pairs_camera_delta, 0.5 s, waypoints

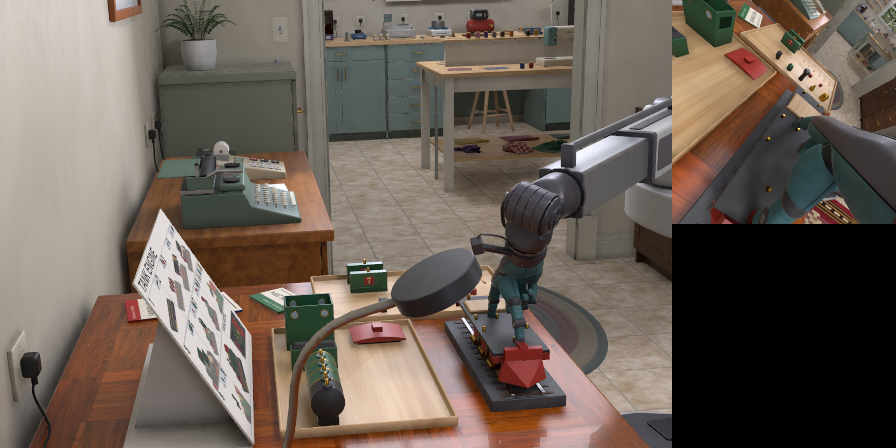R 287 173 1483, 6 100 4, -8 -4 100, 76, tips 15 -10 122, 24 129 105, 7 32 70, -8 28 65, -17 31 57. Base. Camera 659, -3 -96 -26

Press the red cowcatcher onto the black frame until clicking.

position x=+1 y=+12 z=+4 rotation rx=+0.2 ry=-0.5 rz=-0.1 grip=-11 thumb thumb_x=+0 thumb_y=+4 thumb_z=+1 index index_x=+1 index_y=+6 index_z=-5 middle middle_x=+0 middle_y=+0 middle_z=+0 ring ring_x=+0 ring_y=+0 ring_z=+0 little little_x=+0 little_y=+0 little_z=+0 | base forward=+0 left=+0 turn_left=+0.0
